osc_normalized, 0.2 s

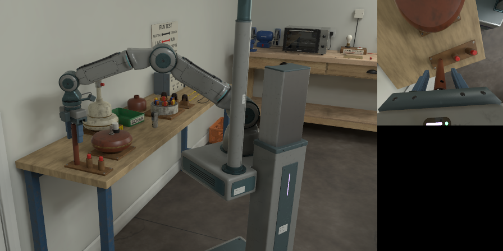R 372 580 123, 1 -1 -100, -96 -30 0, 55. Base. Camera -1016 1000 667, 78 -53 -33, -56 -83 2

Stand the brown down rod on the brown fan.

[-0.003, 0.009, -0.009, 0.000, 0.000, 0.000, 0.00, 0.000, 0.000, 0.000]
